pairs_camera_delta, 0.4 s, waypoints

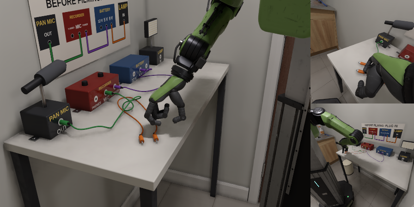R 34 62 790, 14 98 12, -99 15 -1, 18, tips 17 24 106, 17 70 108, 7 43 74, -10 40 66. Base. Camera 419, -2 -91 -41

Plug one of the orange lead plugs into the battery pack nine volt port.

position x=-28 y=+38 z=+11 rotation rx=-4.8 ry=-1.4 rz=+5.3 grip=-8 thumb thumb_x=+0 thumb_y=+4 thumb_z=-1 index index_x=+1 index_y=-8 index_z=-1 middle middle_x=+0 middle_y=+0 middle_z=+0 ring ring_x=+0 ring_y=+0 ring_z=-1 | base forward=+0 left=+0 turn_left=+0.0
